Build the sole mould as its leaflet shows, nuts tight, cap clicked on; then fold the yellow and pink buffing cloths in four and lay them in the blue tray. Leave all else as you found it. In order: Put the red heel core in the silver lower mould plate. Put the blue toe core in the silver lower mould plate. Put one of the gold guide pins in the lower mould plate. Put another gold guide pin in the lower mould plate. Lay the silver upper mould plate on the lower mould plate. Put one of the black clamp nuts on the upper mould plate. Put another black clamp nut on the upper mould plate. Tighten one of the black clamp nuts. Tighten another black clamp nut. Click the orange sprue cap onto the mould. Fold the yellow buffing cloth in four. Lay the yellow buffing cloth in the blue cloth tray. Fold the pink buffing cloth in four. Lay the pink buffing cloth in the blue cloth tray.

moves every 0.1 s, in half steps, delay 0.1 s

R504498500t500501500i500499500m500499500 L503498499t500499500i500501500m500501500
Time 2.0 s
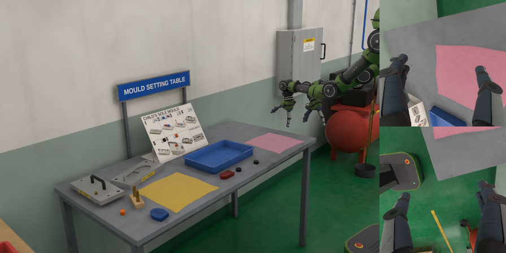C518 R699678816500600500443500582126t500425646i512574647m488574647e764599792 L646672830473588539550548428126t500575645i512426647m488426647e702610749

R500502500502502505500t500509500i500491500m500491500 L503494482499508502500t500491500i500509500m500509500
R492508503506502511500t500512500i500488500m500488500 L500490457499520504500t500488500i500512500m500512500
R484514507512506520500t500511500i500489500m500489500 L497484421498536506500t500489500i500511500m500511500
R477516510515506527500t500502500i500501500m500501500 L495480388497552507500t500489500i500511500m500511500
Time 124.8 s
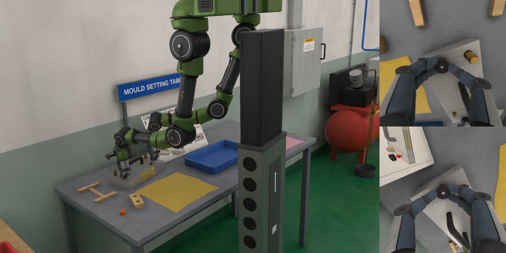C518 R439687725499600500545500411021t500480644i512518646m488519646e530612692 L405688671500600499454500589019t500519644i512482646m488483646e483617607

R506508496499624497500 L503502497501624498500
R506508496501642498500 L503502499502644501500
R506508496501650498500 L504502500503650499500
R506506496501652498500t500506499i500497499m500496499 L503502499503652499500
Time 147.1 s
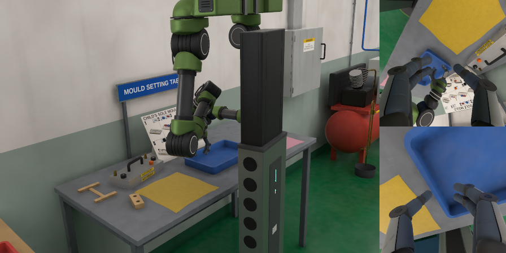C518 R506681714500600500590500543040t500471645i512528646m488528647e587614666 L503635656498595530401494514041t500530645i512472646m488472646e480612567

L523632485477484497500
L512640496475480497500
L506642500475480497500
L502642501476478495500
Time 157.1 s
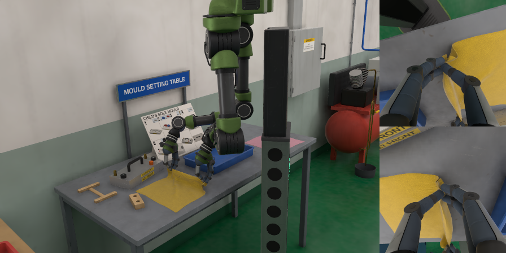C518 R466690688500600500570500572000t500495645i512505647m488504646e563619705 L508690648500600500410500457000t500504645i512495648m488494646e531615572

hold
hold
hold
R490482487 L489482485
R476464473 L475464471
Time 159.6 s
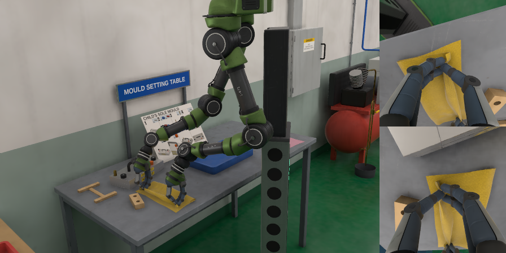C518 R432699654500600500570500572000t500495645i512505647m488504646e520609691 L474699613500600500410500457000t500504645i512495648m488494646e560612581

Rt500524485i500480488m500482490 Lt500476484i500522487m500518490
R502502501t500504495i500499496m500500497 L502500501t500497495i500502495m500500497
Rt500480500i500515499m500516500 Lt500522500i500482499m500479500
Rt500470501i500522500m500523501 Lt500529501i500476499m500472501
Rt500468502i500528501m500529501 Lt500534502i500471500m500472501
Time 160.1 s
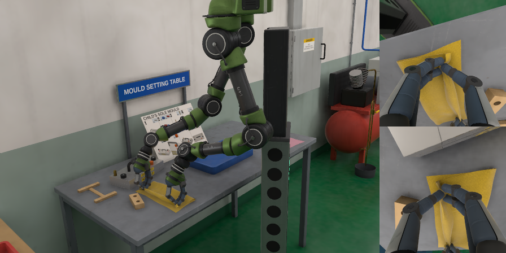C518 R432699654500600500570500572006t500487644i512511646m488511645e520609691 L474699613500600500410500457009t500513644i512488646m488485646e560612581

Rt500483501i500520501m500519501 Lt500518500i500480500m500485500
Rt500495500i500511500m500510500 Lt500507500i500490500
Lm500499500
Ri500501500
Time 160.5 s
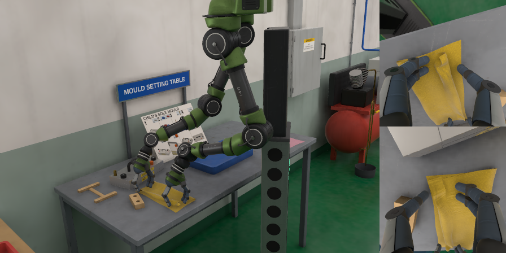C518 R432699654500600500570500572052t500464645i512534647m488534647e520609691 L474699613500600500410500457055t500537645i512465646m488465646e560612581

Lt500499500
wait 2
L497486497
L489462489
L480448479500486500500
L475454471503460499500
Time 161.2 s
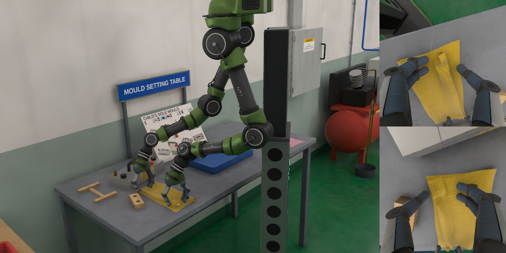C518 R432699654500600500570500572052t500465645i512534647m488534647e520609691 L473696612500600500410500456054t500536645i512465646m488464646e561612582

L473472470503434497500
L476488473504414495500
L481498477504404495500
L484504481506400496500
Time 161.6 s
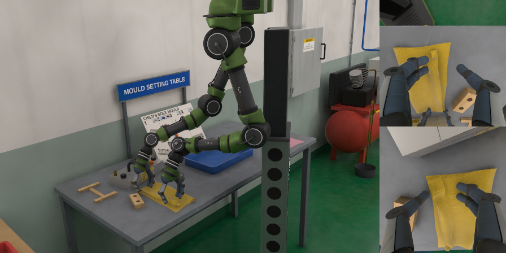C518 R432699654500600500570500572052t500465645i512534647m488534647e520609691 L469692607502600503432503427054t500536645i512465646m488464646e556614588

L484506481506398496500
L486508481508398497500
R499486497 L487508480507398498500
R494460489 L488508480506398500500
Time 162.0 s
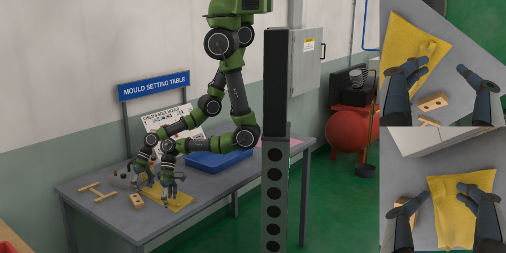C518 R432699654500600500570500572052t500465645i512534647m488534647e520609691 L466693604501600508484508402054t500536645i512465646m488464646e548617593

R498444478500488500500 L488508480506398500500
R513442467500464500500 L488506480506398500500
R531458465500438500500 L488506480506398502500
R539476466500416500500 L489504478505398504500
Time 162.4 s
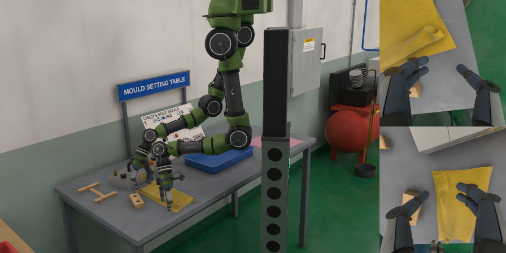C518 R432691650500600500562500579052t500465645i512534647m488534647e522610691 L463695601494599511541512410054t500536645i512465646m488464646e542618597

R542488471500404500500 L491504479506398507500
R540494475500398500500 L492502477505398509500
R539496477498398499500 L494502476505398509500
R542496476498398499500 L497500475504398510500
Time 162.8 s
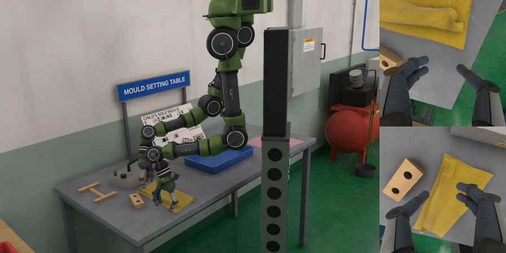C518 R439689645500600501513499599052t500465645i512534647m488534647e519608690 L461695597485598508583517448054t500536645i512465646m488464646e539618599

R542496476498398499500 L499496465504398510500
R542496476498396499500 L503490449506398511500
R541498478500396500500 L510480431508398512500
R541496478501396498500 L520470418509400514500
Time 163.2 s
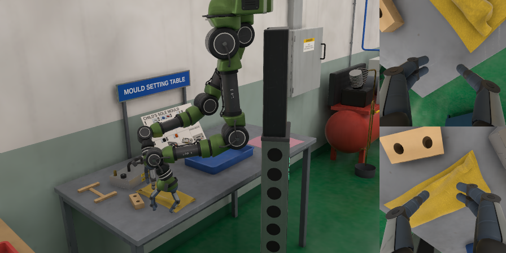C518 R445689641499600500455500589052t500465645i512534647m488534647e513604686 L460695591476597500597524503054t500536645i512465646m488464646e541618601

R539496477501398498500 L525460411509400514500
R542496476501398498500 L528456408510400513500
R542496476499398497500 L529454406512398509500
R542496476498396499500 L529452404510398506500
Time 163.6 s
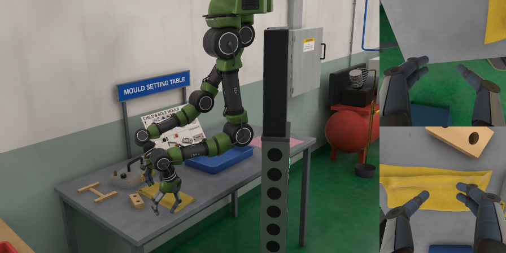C518 R453689636500600500410500543052t500465645i512534647m488534647e508599679 L464688574472595489573528563054t500536645i512465646m488464646e544618606

R541496478500396500500 L529450404511398504500
R541496478500398500500 L529448404509400504500
R543496478500398500500 L528444402509400506500
R542496476501398498500 L527440399507398505500
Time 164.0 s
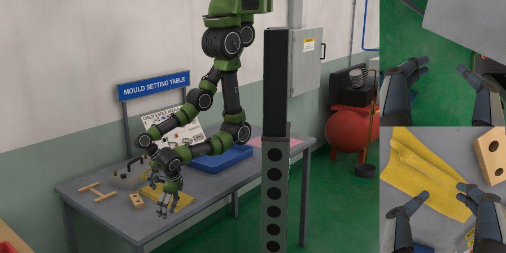C518 R458689633500600500400500492052t500465645i512534647m488534647e508596672 L468681559478596482532525592054t500536645i512465646m488464646e540618609

R543496478499398504500 L526436396509398506500
R540498479495400513500 L526434396513398505500
R542498482491402516500 L527432394519400506500
R542498480496402511500 L528428391524402505500
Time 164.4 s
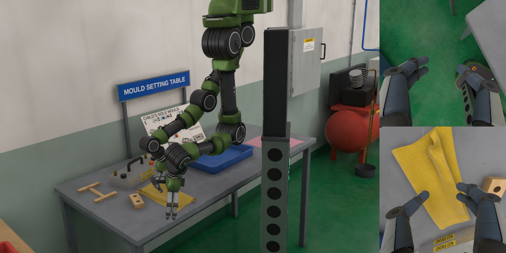C518 R464689629497600497421496439052t500465645i512534647m488534647e517601670 L472670542487597477475519595054t500536645i512465646m488464646e534619606

R540496479504402501500 L531426385528404505500
R539498477511402494500 L533426380534408501500
R538498474514402493500 L536428377530412499500
R540498475511400494500 L539428375522414498500
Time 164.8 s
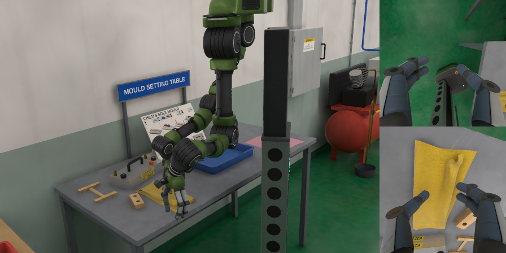C518 R471688625498600497466496406052t500465645i512534647m488534647e524603667 L477659523495599490428504570054t500536645i512465646m488464646e526619591

R542496476507398498500 L542430377513414499500
R545496479502396501500 L546428378507414498500
R543496483500400500500 L550430380504414500500
R539498483500408500500 L550430380503414499500
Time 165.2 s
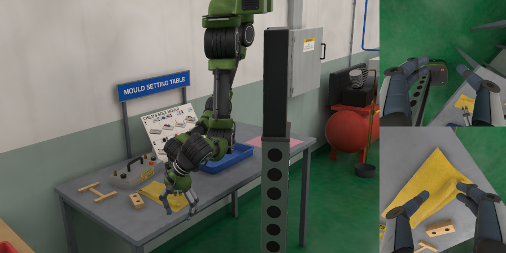C518 R477688621500600500524500403052t500465645i512534647m488534647e534608670 L483647502499600497404500527054t500536645i512465646m488464646e523616577

R533498483500418500500 L549434377503414499500
R527500485500430500500 L546436378503416499500
R522500489500446500500 L542444390502426501500
L535452413502440501500
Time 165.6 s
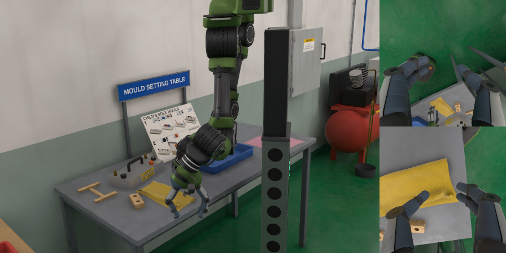C518 R482688618501600500565500424052t500465645i512534647m488534647e541612675 L491637481500600500402500479054t500536645i512465646m488464646e523612563

R507498498499486502500 L525466441499458502500
L514480471
L506490490498490499500
hold
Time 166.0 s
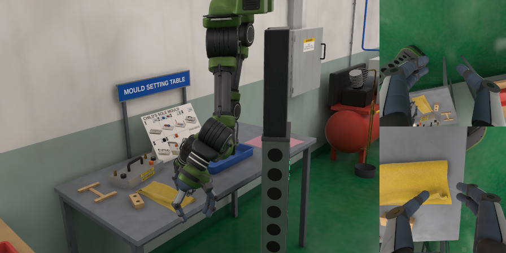C518 R483688617500600500572500430052t500465645i512534647m488534647e542613676 L495632471500600500410500457054t500536645i512465646m488464646e523609558

hold
hold
R491502512t500496500i500504500m500504500
R480506522497500501500t500487500i500513500m500513500
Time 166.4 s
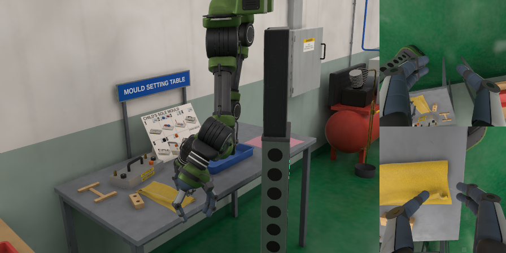C518 R483688617500600500572500430052t500465645i512534647m488534647e542613676 L495631471500600500410500456054t500536645i512465646m488464646e523609558

R470508533497500503500t500479500i500521500m500520500
R466508538494500504500t500474500i500526500m500526500
R466510538494500504500t500473500i500523500m500527500
R465510540494500504500t500480500i500517500m500521500
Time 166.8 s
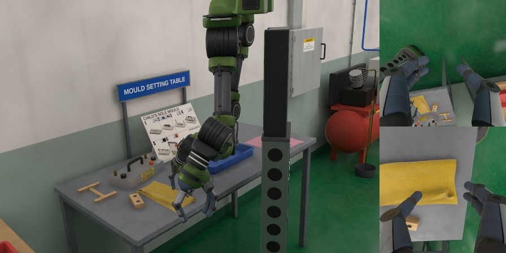C518 R478689622499600498572500430099t500441646i512557648m488557647e542614680 L495631471500600500410500456054t500536645i512465646m488464646e523609558

R466510538i500513499m500512499
R464510537496500505500
R464510537496500505500t500499500
R466510538496500505500t500499500
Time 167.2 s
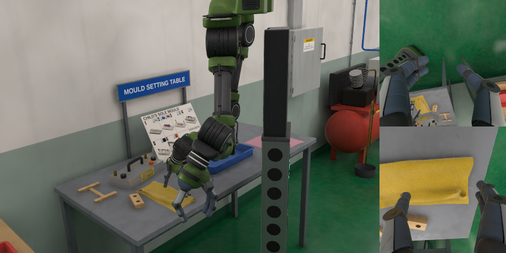C518 R472691628497600496572499431126t500426646i512574647m488574647e541614683 L495631471500600500410500456054t500536645i512465646m488464646e523609558

R465510540496500505500
R466510538497500503500
R466510536495500502500
R470512531497500503500
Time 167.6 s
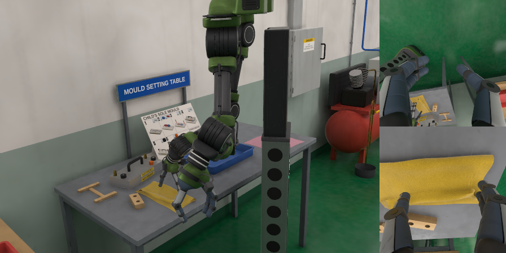C518 R466693634495600493572499431126t500425646i512574646m488574647e540615685 L495631471500600500410500456054t500536645i512465646m488464646e523609558

R478516523
R483518517
R486522507
R490524503
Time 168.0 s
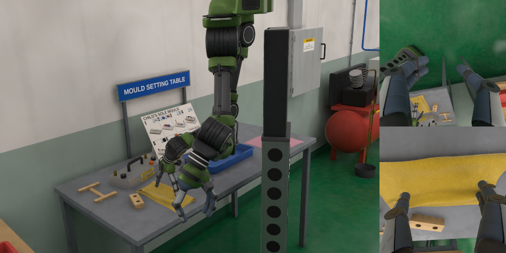C518 R461696638494600492572499431126t500425646i512574646m488574647e539615685 L495631471500600500410500456054t500536645i512465646m488464646e523609558

R488522497
R486518492
R480510481
R472506472
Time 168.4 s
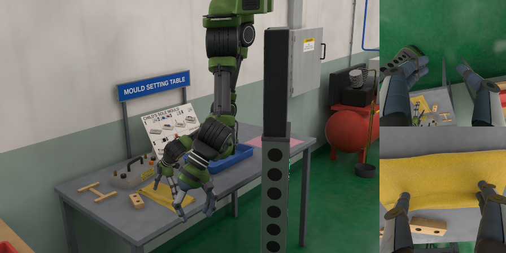C518 R459700637494600492572499431126t500425646i512574646m488574647e535613682 L495631471500600500410500456054t500536645i512465646m488464646e523609558

R468502466
R465498463
R465496463
R465494463
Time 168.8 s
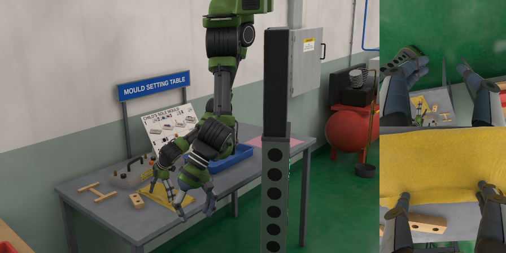C518 R454700631494600492572499431126t500425646i512574646m488574647e528608675 L495631471500600500410500456054t500536645i512465646m488464646e523609558

R468486466
R473474470
R488458480
R506446490
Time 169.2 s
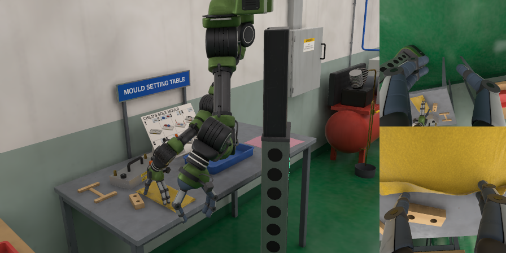C518 R448698626494600492572499431126t500425646i512574646m488574647e522603670 L495632471500600500410500456054t500536645i512465646m488464646e523609558

R522442498
R529448503
R522464504
R512480503
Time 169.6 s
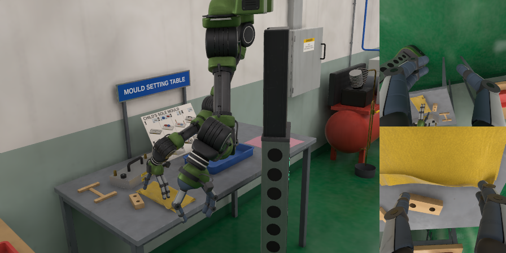C518 R451689625494599492572499431126t500425646i512574646m488574646e528608674 L495631471500600500410500456054t500536645i512465646m488464646e523609558

R506492502
hold
hold
hold
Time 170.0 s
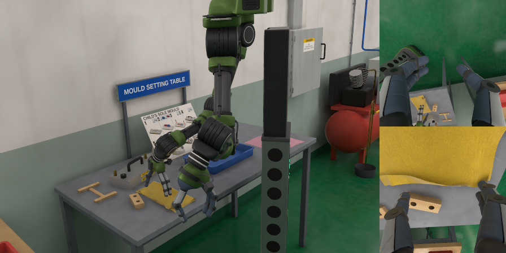C518 R452688625494600492572499431126t500425646i512574646m488574647e528608674 L495632471500600500410500456054t500536645i512465646m488464646e523609558

hold
hold
hold
R501504520497500501500
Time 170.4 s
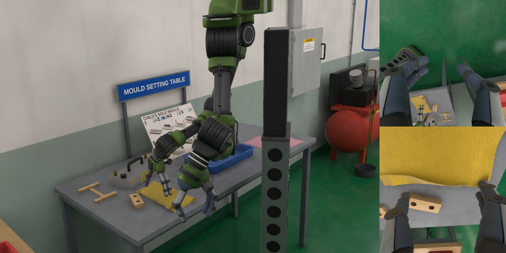C518 R452688625494600492572499431126t500425646i512574646m488574647e528608675 L495631471500600500410500456054t500536645i512465646m488464646e523609558

R500512539496500500500
R499518556495500502500
R499520562495500502500
R498520566495500502500
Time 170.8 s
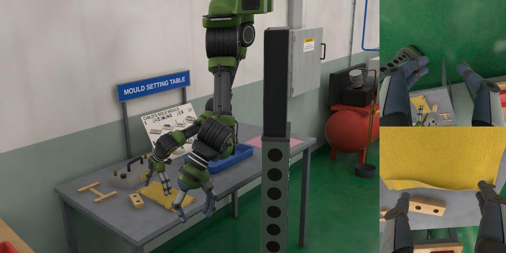C518 R451690632493599490572498431126t500425646i512574646m488574647e531611680 L495631471500600500410500456054t500536645i512465646m488464646e523609558

R496520563493500502500
R498522555495500502500
R498524542
R497524529
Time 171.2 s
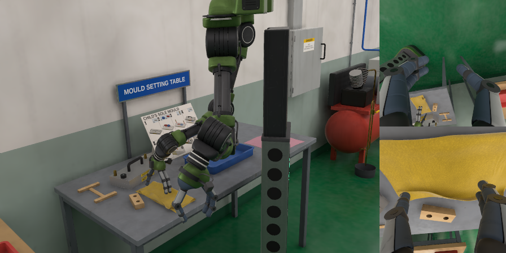C518 R450694642492599487572496431126t500425646i512574646m488574647e534613686 L495631471500600500410500456054t500536645i512465646m488464646e523609558

R496526520
R495526513
R495524507
R487518495
